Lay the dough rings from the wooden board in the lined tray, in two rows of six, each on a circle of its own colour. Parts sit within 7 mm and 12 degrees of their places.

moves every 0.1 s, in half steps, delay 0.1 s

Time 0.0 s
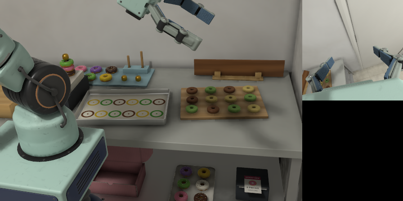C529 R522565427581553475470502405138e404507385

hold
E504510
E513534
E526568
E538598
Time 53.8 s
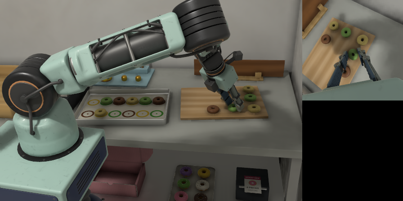C529 R556658516539586531562500422037e518557416

R457452504e487464496
R428462508498500501500e486464503
R406478510e487468514
R395490514e490474523
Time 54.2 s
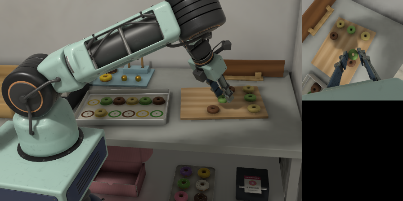C529 R542650517539587531562500422037e515549416

R394496512499502503500e492480529
R397500511e493486535
R393500511499502503500e494490541
R393500511e492492549
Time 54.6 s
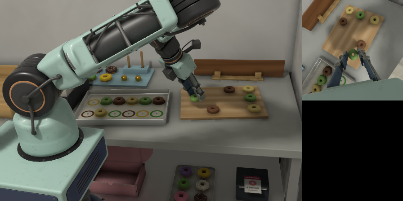C529 R519649519539587530561500421037e513546423

R393502511497502504500e492494554
R394500512497502504500e491498561
R394500512497502504500e488498567
R393502511497502504500e483500572
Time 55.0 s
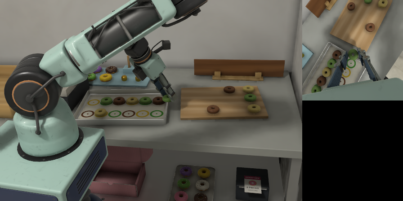C529 R496649522538588529560500420037e511545436

R393500511e481504575
R395502510498502501500e476506580
R395506510e471510587
R402512511497502504500e467514585
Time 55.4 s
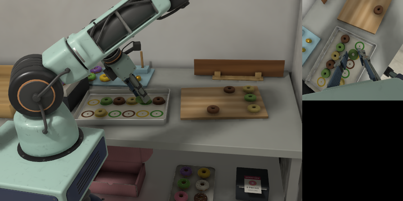C529 R473650524538588528559500419037e506546454

R408516510e464520582
R425522507e468522569
R444526504e474524554
R466524504e484524538
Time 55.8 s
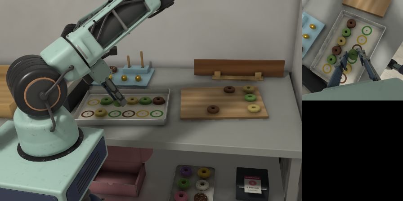C529 R456654525537589526558500419037e499550469

R481518503
R491510500
hold
R500500500
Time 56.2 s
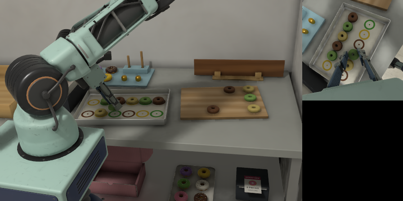C529 R453657525537589527558500419037e498553473

hold
R500502500
R498514501
R496524502
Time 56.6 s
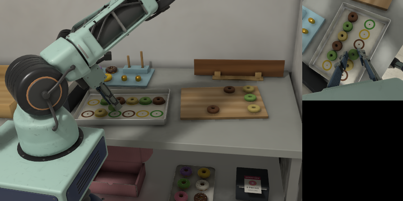C529 R453658526537589527558500419037e498553473

R498526501
R500522500500500500514
R500512500
hold
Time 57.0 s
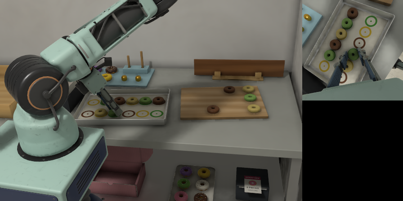C529 R453662526537589527558500419049e497556475

hold
hold
hold
R500486500
R504472500e503482485
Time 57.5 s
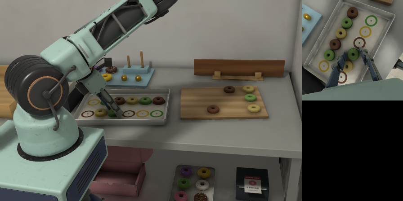C529 R453661526537589527558500419052e497555475

R521454498e513470464
R543446496e524462442
R575454493e535462421
R598472489e540470407
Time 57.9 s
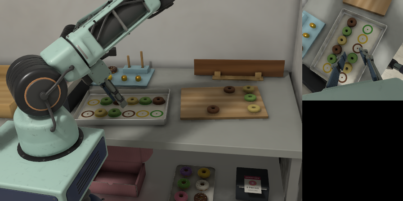C529 R462651525537589527558500419052e502548463

R612486487e540482403
R611496487501498497500e534492410
R613500488e530498415
R613500488503498496500e523498418
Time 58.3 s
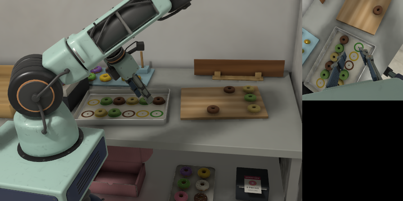C529 R486650522537589527559500419052e510545443

R612500487504496498500e516498422
R612500487e513500426
R611500487501498497500e511504438
R611502487501498497500e508508446
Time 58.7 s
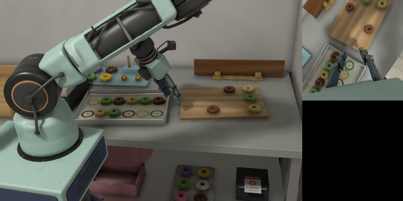C529 R511650520537588529561500421052e513546427

R606504488e507512453
R600508489502498499500e507516462
R583512491e509518473
R566516493501500497500e510518484
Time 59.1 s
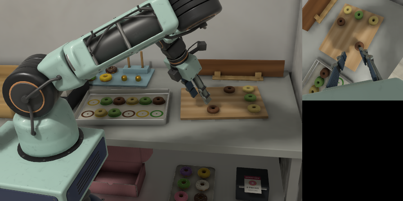C529 R532651517537588530562500422052e515549419

R543518496501500497500
R523516497
R511510499
hold
